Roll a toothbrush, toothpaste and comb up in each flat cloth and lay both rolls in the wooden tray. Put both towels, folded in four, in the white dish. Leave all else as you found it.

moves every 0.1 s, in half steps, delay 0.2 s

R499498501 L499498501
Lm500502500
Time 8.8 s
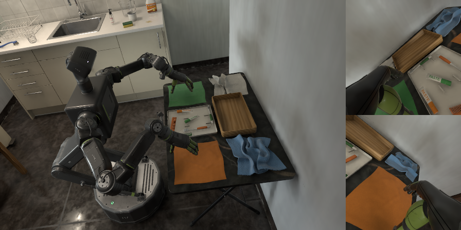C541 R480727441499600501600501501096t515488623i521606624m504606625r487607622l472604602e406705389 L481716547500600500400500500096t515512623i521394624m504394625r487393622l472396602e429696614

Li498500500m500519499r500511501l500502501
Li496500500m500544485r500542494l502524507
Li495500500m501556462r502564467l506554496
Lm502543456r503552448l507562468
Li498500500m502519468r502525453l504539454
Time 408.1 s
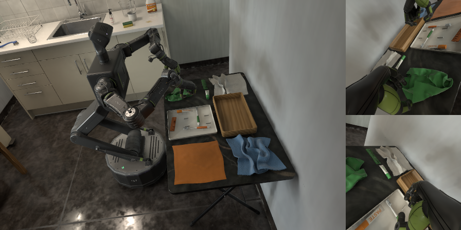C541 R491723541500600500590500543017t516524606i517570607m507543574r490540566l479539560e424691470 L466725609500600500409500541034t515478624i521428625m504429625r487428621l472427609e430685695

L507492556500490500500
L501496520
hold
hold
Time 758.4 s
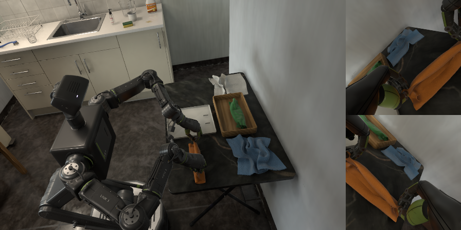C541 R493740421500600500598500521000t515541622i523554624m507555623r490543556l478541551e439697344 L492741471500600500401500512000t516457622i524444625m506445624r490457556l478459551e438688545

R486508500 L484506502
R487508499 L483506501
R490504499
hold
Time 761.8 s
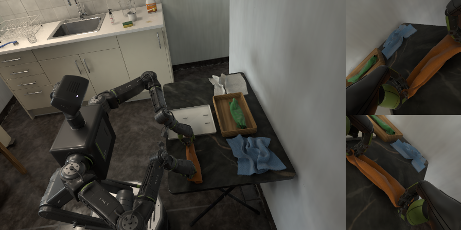C541 R481750421500600500598500521000t515541622i523554624m507555623r490543556l478541551e436701341 L483749470500600500401500512000t516457622i524444625m506445624r490457556l478459551e437691547

hold
hold
R493498499t501504499i500498500m499498500r499500500 L493498502t500495499m500502499l500500501
R490498499t500498501i500503501m500503501r500498502l500499501 L490498502t500502500i499499500m500498500r500502503l501501503
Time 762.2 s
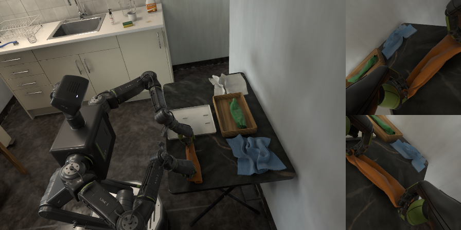C541 R481750421500600500598500521000t515541622i523554624m507555623r490543556l478541551e436701341 L483749470500600500401500512000t516457622i524444625m506445624r490457556l478459551e437691547

R490498499t500490502i500508501m500508501r500498507l501498506 L489498500t499511502i500493501m500492501r500502507l501502507
R490498499t500487502i500511501m500510501r500499506l501497506 L490498499t499515502i500491501m500490501r500502508l500501505
R492498500m500508501r500499504l501499507 L492498500r500501503l500501503
R494498500r500500502 Li500496500r500500502l500500502
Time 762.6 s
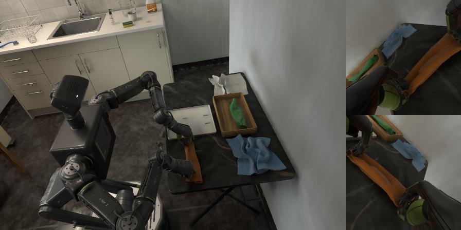C541 R479749421500600500598500521013t515534623i523561625m506561624r490541561l479539556e435701340 L481749470500600500401500512012t515465624i524438625m506438625r490459562l479460556e437691548

R496498499r500500502l500500502 L496498502r500500502
Rr500500502l500500501
R499494499r500500502 L497494500l501500502
R499490499r500500502 L499488501r500501501
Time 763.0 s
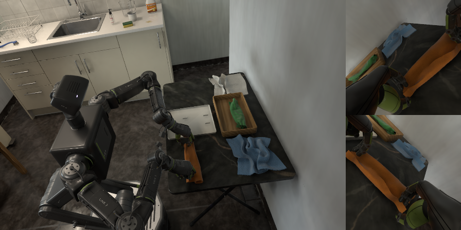C541 R479749421500600500598500521022t515528624i523566625m506565625r490540564l478539559e435701340 L480749471500600500401500512022t515472624i524435625m506434625r490459565l478461558e436691548

R501482499 L501482501
R503476500 L501476501
R506472500 L501472501
R507472498 L503472503
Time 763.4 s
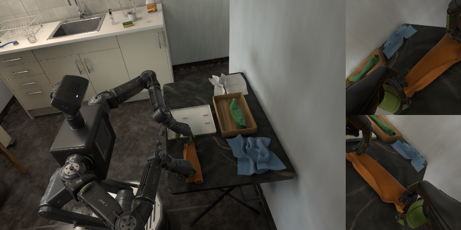C541 R479746421500600500598500521023t515528624i523566625m506565625r490540566l479539560e435700340 L481746471500600500401500512023t515472624i524435625m506434625r490460566l479461560e436690548

R504482498 L501482501
hold
L499498499
hold
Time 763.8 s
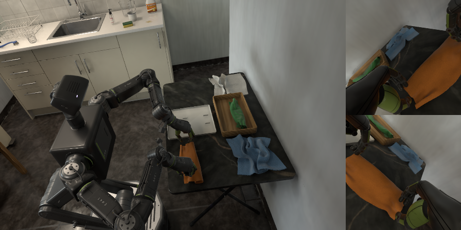C541 R480743420500600500598500521023t515528624i523566625m506565625r490540566l479539560e436698340 L481742471500600500401500512023t515472624i524435625m506434625r490460566l479461560e436688549

R500498500t500493500i500507500m500507500 L500498500t500506500i500494500m500494500
R510498501t500481500i500519500m500519500 L504498498t500518500i500482500m500482500
R521498501500502500500t500480500i500519500m500520500 L508500497t500518500i500482500m500482500
R524500501 L511500497
R523500499500502500500i500505500 L511500497
R520500499 L508500497
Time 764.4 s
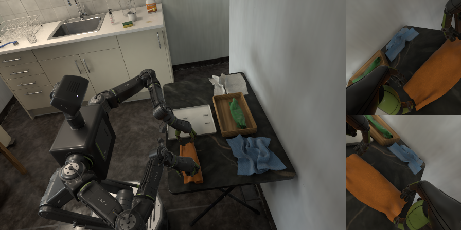C541 R484743420500600500598500520058t515511624i523583625m506583625r490540566l479539560e437698341 L483742471500600500401500512055t515488625i524418626m506418625r490460566l479461560e437688548

R518500501501502499500 L507502498e503498497
R516502501 L507502498e503498497
R514502500499502499500 L506502497e503496497
R510504501e506496508 L503504497e501500496
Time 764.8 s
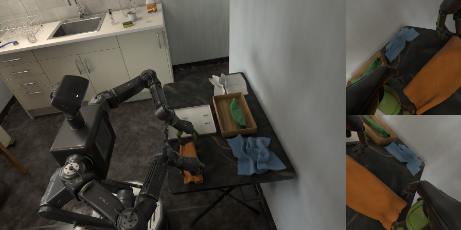C541 R488743421500600501598500519064t515507624i523586625m506586625r490540566l479539560e437699342 L485743470500600500401500512060t515491624i524416625m506415625r490460566l479461560e437688547

R507504501500502500500 L501504499
R504504501 L503506500
R501510501 L501510499
R500514500 L500512500
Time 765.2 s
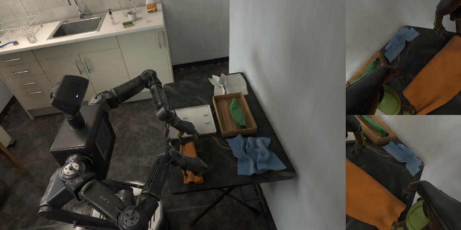C541 R491745421500600500598500518064t515507624i523586625m506586625r490540566l479539560e438699343 L486744470500600500401500512060t515491624i524416625m506415625r490460566l479461560e438689546

R500516500 L500516500
R500518500 L500516500
R500518500 L500516500
R500516500 L497514500
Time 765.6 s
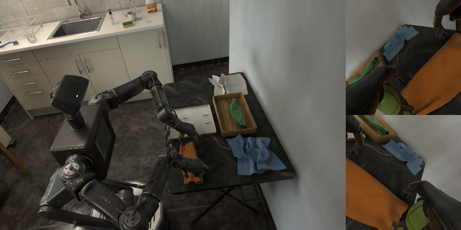C541 R491748421500600500598500518064t515507624i523586625m506586625r490540566l479539560e438701344 L487748470500600500401500512060t515491624i524416625m506415625r490460566l479461560e438691545

R500514500 L497512500
R497512500 L497510500
R497510500 L499510501
R499506499
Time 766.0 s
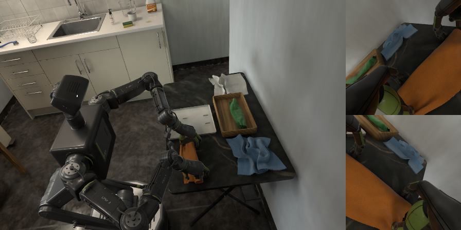C541 R492752421500600500598500518064t515507624i523586625m506586625r490540566l479539560e438703344 L487751470500600500401500512060t515491624i524416625m506415625r490460566l479461560e438693545

hold
L499498499
hold
Rt500507500i500495500m500495500 Lt500494500i500505500m500505500
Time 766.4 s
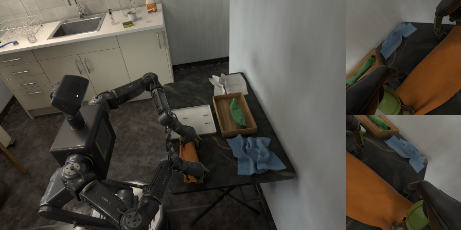C541 R492754421500600500598500518064t515507624i523586625m506586625r490540566l479539560e438703344 L487752470500600500401500512060t515491624i524416625m506415625r490460566l479461560e438693545

L499498501
R499498501t500507500m500495500 Li500505500m500505500
Rt500501500i501500500m500499500 Lt500499500i500501500m500501500
Rt500506500i500497500m500497500l500500499 Lt501493500i500503500m500503500r500500499l500500499
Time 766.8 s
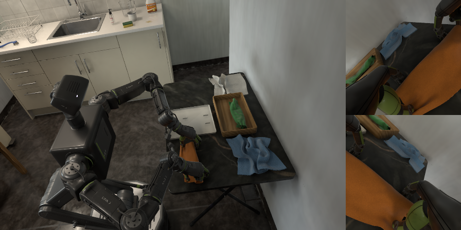C541 R492754421500600500598500518055t515512624i523582625m506582625r490540566l479539560e438703344 L487753470500600500401500512051t515486624i524420625m506420625r490460566l479461560e438693545

Rt500512499i500494499m500495499r500500497l501500497 Lt501487498i500506499m500506499r500500497l500500497
Rt501516498i499491499m500492499 Lt501484497i499508499m500508498
R497500500t501513498i499492499m500493499r500500497 L499500499i499507499m500507499r500500497
Rt500506499i500495500m500495500r500500497l501501497 Lt500496500i500504500r500500497l501499498
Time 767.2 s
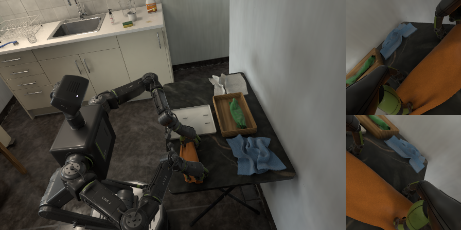C541 R492754421500600500598500518042t515521624i524577625m506578625r490540564l479539558e438703344 L487753470500600500401500512038t516477624i524425625m506424625r490460564l479461558e438693545

Rt499500500m500497500 Lt500501501l501499498
Rt499500501i500497500m500497500r500500497 L499498501t500501501i500502500m500502500r500500497l501499498
Rt500506499i500495499m500495499r500500497l500500498 Lt500494499i500505500m500505500r500499497l500500498
Rt501509498i500494499m500494499l500500498 Lt501490498i500507499m500506499l500500498
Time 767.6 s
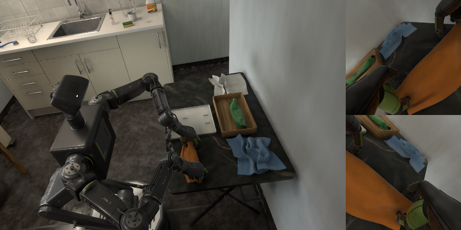C541 R491754421500600500598500518028t516529622i523571625m506572624r490540561l479540555e438703344 L487753469500600500401500512026t516471623i523430625m506430624r490460561l479460555e438693545

Rt501510498i500494499m500494499r500501498 Lt500490498i500506499m500506499r500499498l500500498
R497498500i500495500m500495500r500501498l500501498 Li500505499m500504499r500499498l500499498
R496498499 Lt499500500i500502500m500502500r500499498
Rt499499501r499501498 L500500500t500504502m500500501
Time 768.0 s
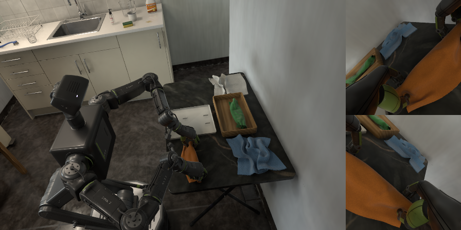C541 R491754421500600500598500518013t517537621i523565624m506565623r490541558l479540553e438703344 L487753470500600500401500512012t516463621i523436624m506436623r490459558l479460553e438693545

Rt499497502l500501499 Lt500505502i500499501r500499499
Rt499496502i500500501m500501501r499502500l500501500 Lt500505502m500499501r500499501l500500501
Rt499498501i500499501m500500501r500501502l500500502 Lt500501501i500501501m500501501r500500503l501501502
Rt500505499i500496500m500497500 Lt500495499i500504500m500503500
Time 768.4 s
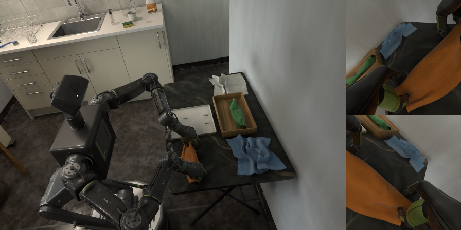C541 R491754421500600500598500518011t516537622i523563624m506563624r490542556l478541551e438703344 L487753470500600500401500512014t516465623i523437625m506436624r490458557l478459552e438693545

Rt501511497i499493498m500494498r500500501l500500501 Lt501489497i499507498m500506498r499500500
Ri499493498m500494498r500500499l500500499 Lt501488497i499507498m500507498r500499498l500499499
Rt501508497m500495498r500500498 L499498501i499506498l500499498
Rm500497499 Lt500494498r500499498
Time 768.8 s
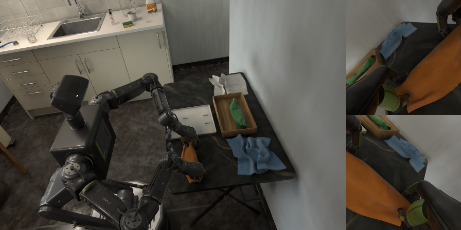C541 R491754421500600500598500518004t516541622i523560624m506560623r490543558l478541553e438703344 L487753470500600500401500512005t516460622i523440624m506440624r490458559l479460554e438693545

Rt500504499m500497500r500501499 Lm500503499
Rt500503499i500497499m500498500l500501499 Lt500497499i500504500m500502500l500500499
Rt500505498i500496499m499497499 Lt500496499i500504499r500500499
Rt501507498i499495499m499496499 Lt500493498i499506499m500504499
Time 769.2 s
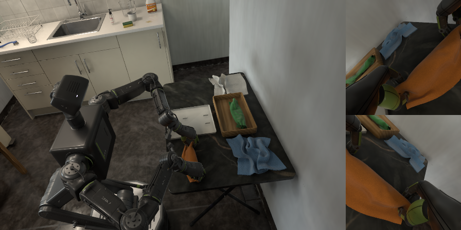C541 R491754421500600500598500518003t516541622i523559624m506558624r490543556l478541552e438703344 L487753470500600500401500512003t516459622i523441624m506442624r490457557l478459552e438693545

Rt501508498 Lt500491497i499507498m500505498
hold
Rt501509497i499494498m500495498 Lt500491497m499505498
Li499507498
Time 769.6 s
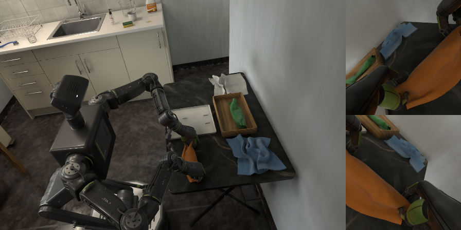C541 R491754421500600500598500518002t516541622i523559625m506558624r490543556l478542551e438703344 L487753470500600500401500512002t516459622i523442625m506443624r490457556l478459551e438693545

Lt500490497
Lm500505498
hold
Li499508497
Lt500490496
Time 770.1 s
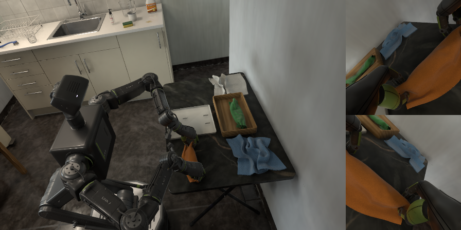C541 R491754421500600500598500518002t516541622i523559625m506558624r490543556l478542551e438703344 L487753470500600500401500512002t516459623i524441625m506443624r490457556l478459551e438693545

Lm500506498
hold
hold
Lt500489496
R499500499
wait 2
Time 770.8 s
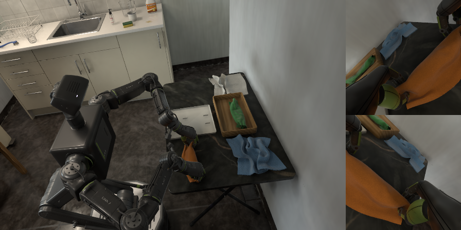C541 R491754421500600500598500518002t516541622i523559625m506558624r490543556l478542551e438703344 L487753470500600500401500512002t517459623i524442625m506444625r490457556l478459551e438693545

hold
R499496499 L499494499
R499492499 L499490499
R497488500 L500488500
R499486501 L500488500
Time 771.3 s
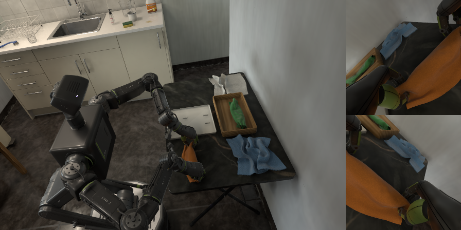C541 R491754420500600500598500518002t516541622i523559625m506558624r490543556l478542551e438703343 L487752470500600500401500512002t517459623i524442625m506444625r490457556l478459551e438693545

R499486501 L500486500
R500484500 L500484500
R500484500 L501484501
R500484500 L503484500
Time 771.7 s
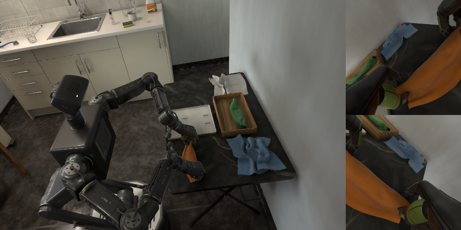C541 R491751421500600500598500518002t516541622i523558625m506558624r490543556l478542551e438702343 L487750470500600500401500512002t517459623i524442625m506444625r490457556l478459551e438692545

R499484501 L503482500
R500482500 L503482500
R500480500 L503480500
R501480499 L503480500e500484500
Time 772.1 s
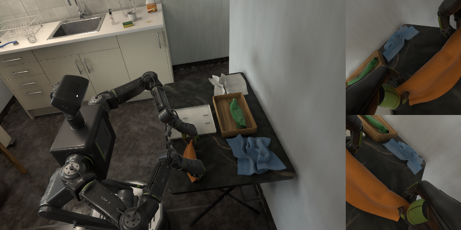C541 R491748421500600500598500518002t516541622i523558625m506558624r490543556l478542551e438701343 L488747470500600500401500512002t517459623i524442625m506444625r490457556l478459551e438690545

R500478500 L506480500
R500478500 L506478500
R500478500 L506478500
R501480499 L506478500
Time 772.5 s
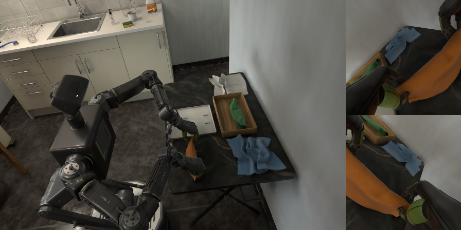C541 R492744421500600500598500518002t516541622i523559625m506558624r490543556l478542551e438699344 L490743470500600500401500512002t517459623i524442625m506444625r490457556l478459551e438688545

R501486499
L499494501
hold
hold
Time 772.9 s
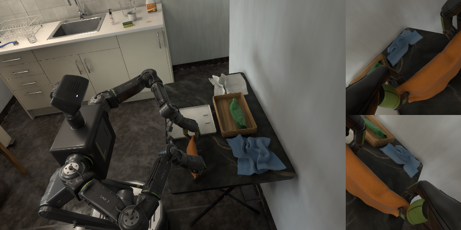C541 R492741420500600500598500518002t516541622i523559625m506558624r490543556l478542551e439698344 L491740470500600500401500512002t517459623i524442625m506444625r490457556l478459551e438686545

hold
hold
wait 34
R501484501e501488499 L501486499
R504472501500500497500e504482504 L506472500500500497500
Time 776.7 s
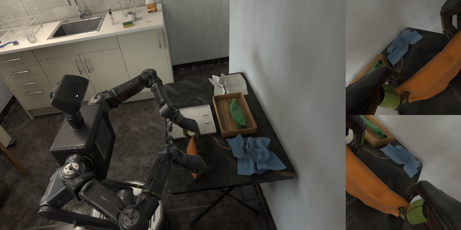C541 R492741420500600500598500518002t516541622i523559625m506558624r490543556l478542551e439698344 L491740470500600500401500512002t517459623i524442625m506444625r490457556l478459551e438686545

R507468501e504484504 L508468500
R508470500500500497500 L510468501500500497500
R511472500 L511470500500500497500
R513472498500500497500 L511472500500500497500
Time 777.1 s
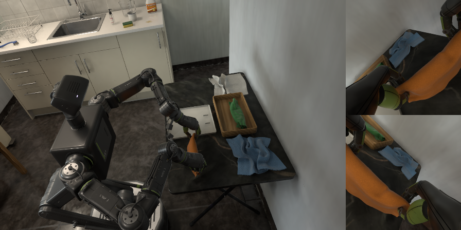C541 R494736421501600500598499518002t516541622i523559625m506558624r490543556l478542551e439694344 L492735470501600500401501512002t517459623i524442625m506444625r490457556l478459551e438684545

R514474500500500497500 L514474500500500497500
R514474500 L516474501
R517476499500500497500 L517476499500500497500
R518476501501500496500 L518478501498500496500
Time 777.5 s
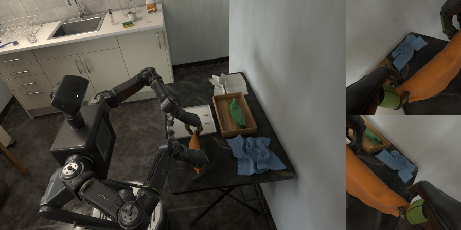C541 R497731420503600500598497518002t516541622i523559625m506558624r490543556l478542551e440692345 L496729470503600500401503512002t517459623i524442625m506444625r490457556l478459551e439682544

R521478501501500496500 L521478501498500496500
R523478499498500496500 L524478501501500496500
R525480499498500496500 L525478499501500496500e505486489
R528480499501500496500 L527480501
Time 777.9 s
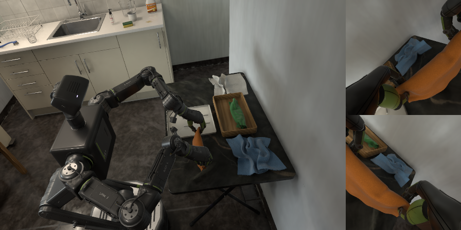C541 R502726420505600500598495518002t516541622i523559625m506558624r490543556l478542551e441690347 L500725470506600500401506512002t517459623i524442625m506444625r490457556l478459551e440681542

R530480501501500496500 L530482501500500497500
R528482499 L530484501500500494500
R517490499500500497500 L517488499
hold
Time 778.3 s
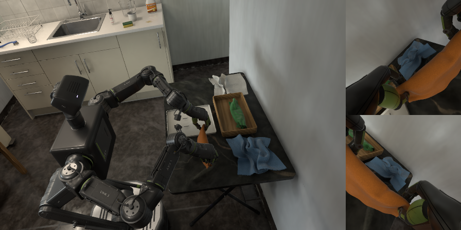C541 R509722420508600500598492518002t516541622i523559625m506558624r490543556l478542551e443689350 L507721470508600500401508512002t517459623i524442625m506444625r490457556l478459551e441679540

hold
R497496500
L499498501
hold
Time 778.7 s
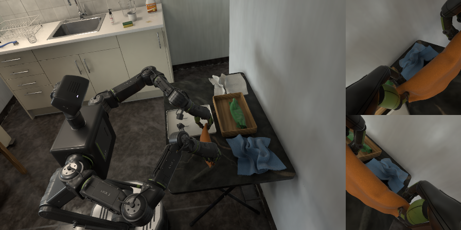C541 R510722420509600500598491518002t516541622i523559625m506558624r490543556l478542551e443689350 L509720470509600500401509512002t517459623i524442625m506444625r490457556l478459551e441679540

hold
L499498501
hold
R499496501 L499498501
hold
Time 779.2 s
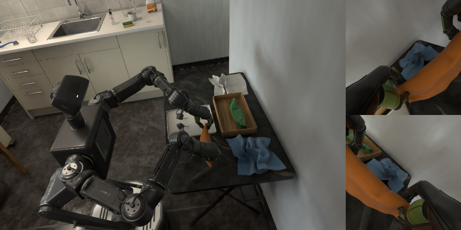C541 R511721421509600500598491518002t516541622i523559625m506558624r490543556l478542551e443689350 L509720470509600500401509512002t517459623i524442625m506444625r490457556l478459551e441679540

hold
hold
B500501500
B500503500
B500504500
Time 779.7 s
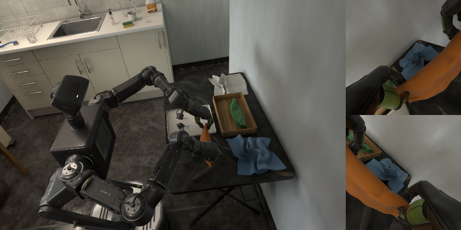C541 R511721421509600500598491518002t516541622i523559625m506558624r490543556l478542551e443689350 L509720470509600500401509512002t517459623i524442625m506444625r490457556l478459551e441679540

hold
hold
hold
B500501500
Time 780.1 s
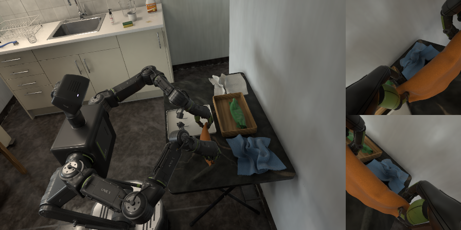C541 R511721422509600500598491518002t516541622i523559625m506558624r490543556l478542551e443689351 L509720471509600500401509512002t517459623i524442625m506444625r490457556l478459551e441679541

hold
B501502500
B501502500
B500503500
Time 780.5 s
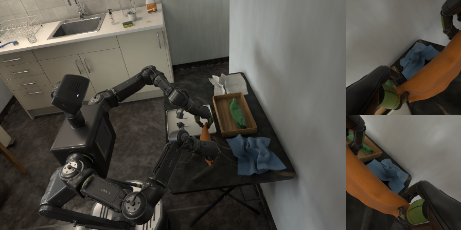C541 R511721422509600500598491518002t516541622i523559625m506558624r490543556l478542551e443689352 L509720472509600500401509512002t517459623i524442625m506444625r490457556l478459551e441679541

B500503500
B500503500
B500503500
R499498499 B500503500
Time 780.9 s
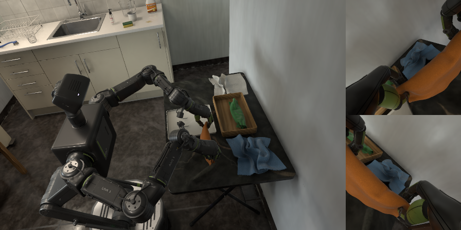C541 R511721424509600500598491518002t516541622i523559625m506558624r490543556l478542551e443689353 L509720473509600500401509512002t517459623i524442625m506444625r490457556l478459551e441679543

B501504500
B501504500
B500504500
B500505500
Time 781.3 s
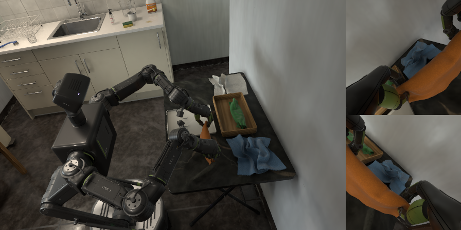C541 R511721425509600500598491518002t516541622i523559625m506558624r490543556l478542551e443689354 L509720474509600500401509512002t517459623i524442625m506444625r490457556l478459551e441679544

B500505500
B500505500
B500505500
B501505500
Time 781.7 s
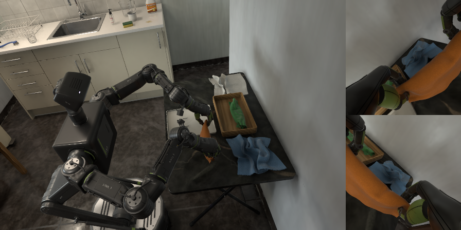C541 R511721427509600500598491518002t516541622i523559625m506558624r490543556l478542551e443689356 L509720477509600500401509512002t517459623i524442625m506444625r490457556l478459551e441679546

B501505500
B500505500
B500505500
B501506500
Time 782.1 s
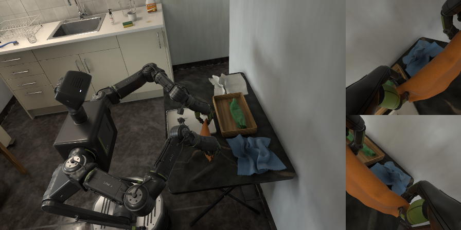C541 R511721429509600500598492518002t516541622i523559625m506558624r490543556l478542551e444689359 L510720479509600500401509512002t517459623i524442625m506444625r490457556l478459551e442679548

B501506500
B500505500
B500505500
B500505500
